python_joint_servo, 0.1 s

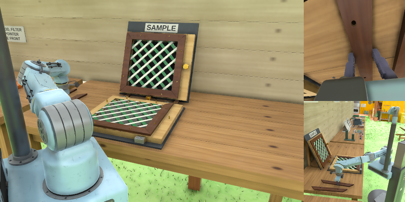R joints -100 82 -63 46 38 92 174, 164 695 15, 0 0 -100, -61 79 0, 39. Torso joints 517. Base. Camera -24 -606 524, 45 81 -37, 87 -49 0
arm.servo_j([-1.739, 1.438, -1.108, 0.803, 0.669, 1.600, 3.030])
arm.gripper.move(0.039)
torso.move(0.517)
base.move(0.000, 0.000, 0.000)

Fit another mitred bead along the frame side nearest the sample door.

arm.servo_j([-1.742, 1.408, -1.109, 0.817, 0.643, 1.622, 3.005])
arm.gripper.move(0.000)
